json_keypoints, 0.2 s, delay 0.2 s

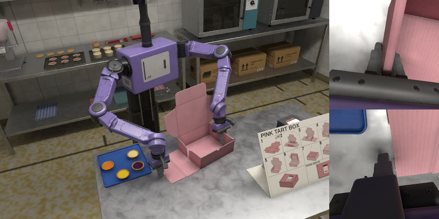R 554 -306 868, 0 1 -100, 6 100 1, 0. L 577 119 862, 29 -2 -96, -6 -100 0, 13. Base. Camera 1356 -783 1838, -70 47 -54, 59 81 -7
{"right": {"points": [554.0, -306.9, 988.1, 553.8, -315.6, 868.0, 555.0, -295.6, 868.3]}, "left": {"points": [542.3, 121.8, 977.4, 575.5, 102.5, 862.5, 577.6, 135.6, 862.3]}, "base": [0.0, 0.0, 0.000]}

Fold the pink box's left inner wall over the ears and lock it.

{"right": {"points": [558.8, -304.6, 983.7, 558.3, -313.7, 863.6, 559.5, -293.8, 863.8]}, "left": {"points": [542.7, 124.6, 962.1, 581.5, 108.3, 849.0, 583.4, 135.1, 848.9]}}
